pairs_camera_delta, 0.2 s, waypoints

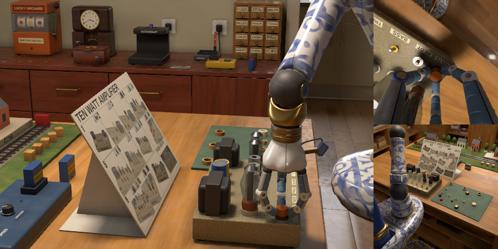R 195 170 1197, 0 96 29, -11 29 -95, 25, tips 0 -21 146, 19 10 147, -17 10 146. Base. Camera 594, 0 -96 -30

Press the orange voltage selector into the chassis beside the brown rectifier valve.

position x=+0 y=-2 z=-1 grip=+6 thumb thumb_x=+0 thumb_y=-2 thumb_z=-1 index index_x=+2 index_y=+2 index_z=-1 middle middle_x=-2 middle_y=+1 middle_z=+0 | base forward=+0 left=+0 turn_left=+0.0
